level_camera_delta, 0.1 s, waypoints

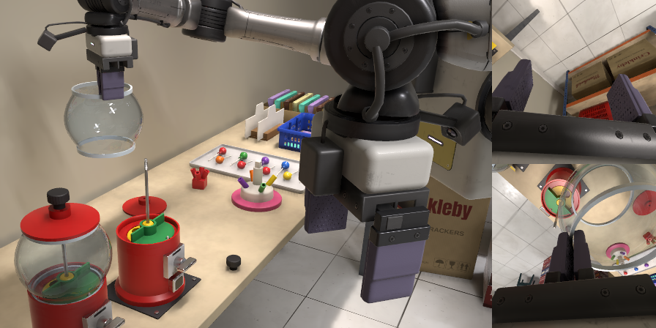R -233 249 936, 0 100 0, -53 1 85, 5. L 96 224 379, 0 100 0, 30 0 -95, 94. Base. Camera 649, 1 38 93, 100 -4 0

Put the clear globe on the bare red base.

R554460460500500500495 L500500500 B500500500
